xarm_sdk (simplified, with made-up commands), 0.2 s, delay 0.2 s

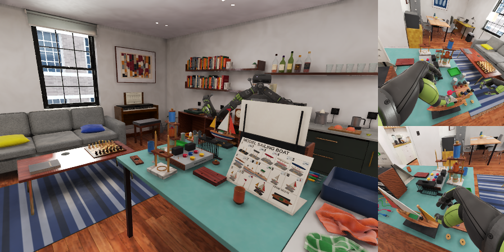R 344 -445 1082, 23 63 -74, 94 -34 0, 18, tips 15 30 124, 23 63 126, 6 63 125, -10 40 66, -22 39 60. L 462 -159 1246, -26 -69 -68, -94 33 2, 40, tips 15 -9 124, 15 -84 126, 7 -43 74, -10 -40 66, -21 -39 59. Base. Camera 2138 198 1404, -87 -43 -24, -45 89 3
right.set_servo_cartesian([344.3, -444.7, 1082.4, 179.9, -42.3, 70.3])
right.set_gripper_position(158)
right.move_thumb(14.9, 30.4, 123.9)
right.move_index(23.4, 63.2, 125.5)
right.move_middle(6.4, 63.3, 124.9)
right.move_ring(-9.6, 40.0, 65.8)
right.move_little(-21.6, 39.0, 59.8)
left.set_servo_cartesian([462.0, -158.9, 1245.9, 178.0, -47.1, -107.9])
left.set_gripper_position(350)
left.move_thumb(14.6, -9.1, 124.3)
left.move_index(15.1, -83.9, 125.8)
left.move_middle(6.6, -43.3, 74.2)
left.move_ring(-10.1, -39.8, 65.7)
left.move_little(-21.3, -39.0, 59.4)
base.move(0.0, 0.0, 0.0)

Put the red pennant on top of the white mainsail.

finish()
